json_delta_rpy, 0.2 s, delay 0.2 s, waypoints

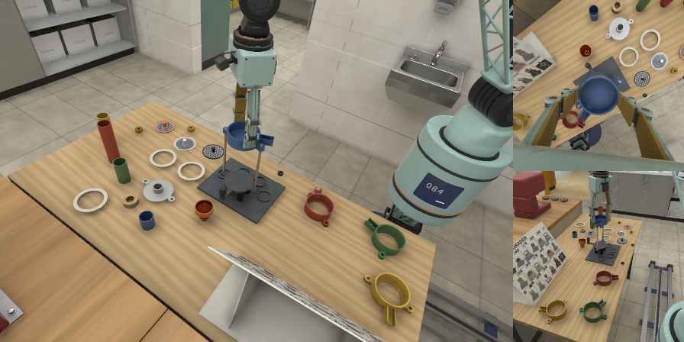R 567 -591 282, 0 1 -100, -63 -77 -1, 94. Base. Camera 1136 -244 774, -64 -32 -70, -55 83 11

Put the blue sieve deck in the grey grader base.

{"arm": {"position": {"x": -0.1, "y": -0.2, "z": -78.4}, "rotation": {"roll": -0.2, "pitch": -0.1, "yaw": 0.8}, "grip": 0.47}}
